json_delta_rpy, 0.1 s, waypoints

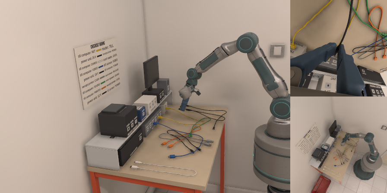R 627 15 926, 29 18 -94, -36 93 6, 8. Base. Camera 8 1621 1594, 46 -83 -31, -88 -46 -8

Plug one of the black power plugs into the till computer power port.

{"arm": {"position": {"x": 91.4, "y": -11.6, "z": -45.1}, "rotation": {"roll": 0.0, "pitch": -0.8, "yaw": -13.6}, "grip": 0.00}, "base": {"forward": 0.2, "left": -0.9, "turn_left": 0.0}}
